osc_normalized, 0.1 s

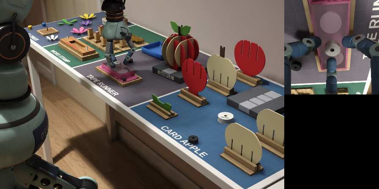R 255 237 53, -1 -1 -100, -100 -5 1, 38, tips 0 -27 146, 23 13 146, -23 13 146. Base. Camera 418 -1131 613, -5 89 -45, 100 4 -4

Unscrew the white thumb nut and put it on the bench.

[0.000, 0.000, 0.000, -0.010, -0.005, -0.320, 0.46, 0.000, 0.000, 0.000, 0.000, 0.000, 0.000, 0.000, 0.000, 0.000, 0.000, 0.000, 0.000]
